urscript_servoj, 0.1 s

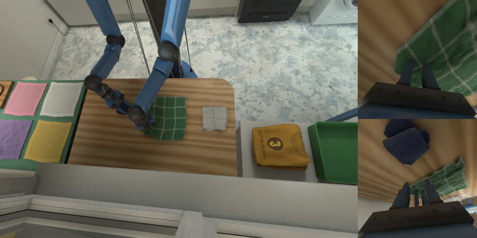R joints 2 3 105 25 -94 -58, 500 -140 223, 23 41 -88, -87 50 1, 40. L joints -24 35 52 0 -87 62, 585 -10 162, 0 0 -100, -61 79 0, 27. Torso joints 673. Base. Camera 812 276 1028, -31 -14 -94, -8 99 -12
servoj([0.0419, 0.0537, 1.8391, 0.4352, -1.6486, -1.0036]) # right
rq_move(147) # right
servoj([-0.4210, 0.6096, 0.9115, -0.0017, -1.5226, 1.0815]) # left
rq_move(182) # left
set_torso([0.673])
set_base([0.000, 0.000, 0.0000])

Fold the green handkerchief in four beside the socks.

servoj([0.0446, 0.0498, 1.8408, 0.4397, -1.6447, -1.0009]) # right
servoj([-0.4192, 0.6126, 0.8780, -0.0012, -1.4910, 1.0765]) # left
